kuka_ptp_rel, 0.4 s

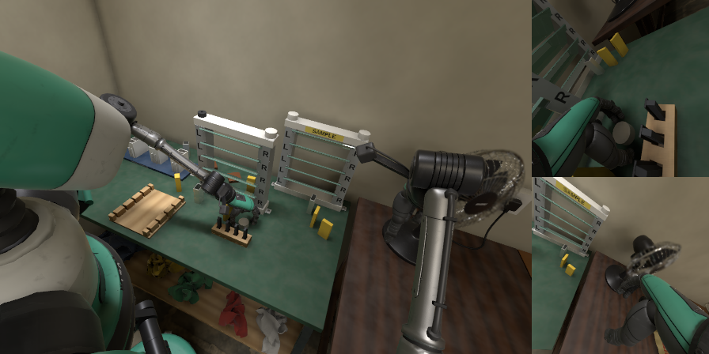R joints 75 31 -35 91 49 -97 18, 599 -174 361, 1 -2 -100, 96 27 1, 66, tips 15 6 125, 23 87 126, 6 87 126, -10 40 66, -21 39 60. L joints 90 60 -120 101 39 -27 59, 511 243 3, 1 -1 -100, -95 30 -1, 54, tips 15 -12 124, 24 -81 125, 6 -82 125, -9 -40 66, -21 -39 59. Torso joints 254. Base. Camera 159 -281 721, 50 61 -62, 82 -57 10

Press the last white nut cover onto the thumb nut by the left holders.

R: PTP_REL {A1 -0.06, A2 0.09, A3 0.07, A4 0.16, A5 0.05, A6 -0.04, A7 0.03}
R: GRIP(65.4)
L: PTP_REL {A1 1.41, A2 0.98, A3 -0.08, A4 1.64, A5 1.40, A6 -1.05, A7 -1.22}
L: GRIP(19.2)
L: SET_thumb({thumb_x -0.2, thumb_y -12.4, thumb_z -0.5})
L: SET_index({index_x 0.1, index_y 12.1, index_z 0.1})
L: SET_middle({middle_x 0.0, middle_y 11.9, middle_z 0.0})
